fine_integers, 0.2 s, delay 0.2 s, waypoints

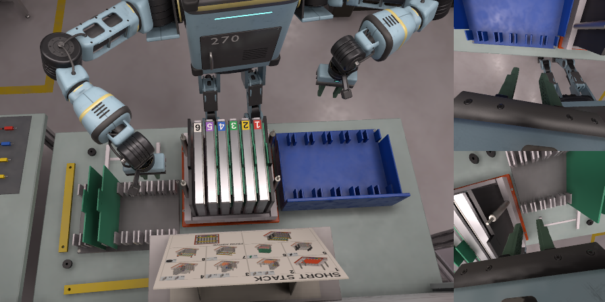R 478 -340 1066, 0 0 -100, -10 -99 0, 26. L 299 252 1099, 0 0 -100, -27 -96 0, 39. Base. Camera 845 -177 2119, -36 7 -93, 16 99 1
47781,-33982,106571,-31353,1626,-12,2644,29932,25236,109939,-31080,4296,-16,3865,0,0,0

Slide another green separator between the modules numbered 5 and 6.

50871,-47858,106593,-31325,1605,7,2644,29904,25226,109979,-31073,4291,-26,3865,-1,16,-1
